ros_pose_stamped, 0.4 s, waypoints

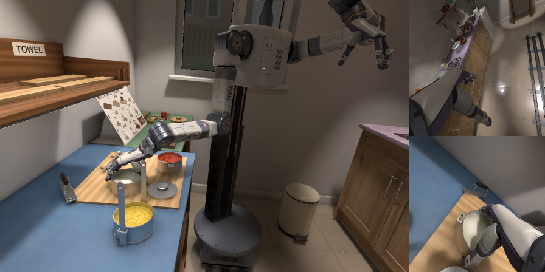R 131 -686 47, -5 -7 -100, -56 -82 9, 96, tips 15 -21 118, 21 115 120, 4 108 125, -12 108 121, -27 99 105. L 518 -47 517, 0 0 -100, -100 0 0, 96, tips 15 12 123, 21 -106 124, 4 -106 125, -13 -107 122, -28 -104 102. Base. Camera 852 -880 495, -76 55 -34, 56 82 8
right_pose: {position: {x: 0.1314, y: -0.6857, z: 0.0470}, orientation: {x: 0.954, y: -0.295, z: -0.014, w: 0.042}}
right_gripper: {position: 0.0960}
right_thumb: {thumb_x: 0.0146, thumb_y: -0.0213, thumb_z: 0.1179}
right_index: {index_x: 0.0211, index_y: 0.1148, index_z: 0.1197}
right_middle: {middle_x: 0.0042, middle_y: 0.1079, middle_z: 0.1249}
right_ring: {ring_x: -0.0124, ring_y: 0.1082, ring_z: 0.1209}
right_little: {little_x: -0.0272, little_y: 0.0994, little_z: 0.1049}
left_pose: {position: {x: 0.5185, y: -0.0467, z: 0.5171}, orientation: {x: 0.707, y: -0.707, z: 0.000, w: 0.000}}
left_gripper: {position: 0.0960}
left_thumb: {thumb_x: 0.0151, thumb_y: 0.0120, thumb_z: 0.1231}
left_index: {index_x: 0.0211, index_y: -0.1057, index_z: 0.1242}
left_middle: {middle_x: 0.0040, middle_y: -0.1062, middle_z: 0.1253}
left_ring: {ring_x: -0.0125, ring_y: -0.1069, ring_z: 0.1216}
left_little: {little_x: -0.0281, little_y: -0.1044, little_z: 0.1022}
base: {forward: 0.0000, left: 0.0000, turn_left: 0.000}

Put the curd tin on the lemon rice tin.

right_pose: {position: {x: 0.1318, y: -0.6852, z: 0.0464}, orientation: {x: 0.955, y: -0.295, z: -0.014, w: 0.041}}
right_gripper: {position: 0.0708}
right_thumb: {thumb_x: 0.0157, thumb_y: 0.0148, thumb_z: 0.1244}
right_index: {index_x: 0.0201, index_y: 0.0913, index_z: 0.1266}
right_middle: {middle_x: 0.0042, middle_y: 0.0960, middle_z: 0.1258}
right_ring: {ring_x: -0.0124, ring_y: 0.1042, ring_z: 0.1219}
right_little: {little_x: -0.0282, little_y: 0.1024, little_z: 0.1029}
left_pose: {position: {x: 0.5187, y: -0.0466, z: 0.5171}, orientation: {x: 0.707, y: -0.707, z: 0.000, w: 0.000}}
base: {forward: 0.0000, left: 0.0001, turn_left: 0.000}
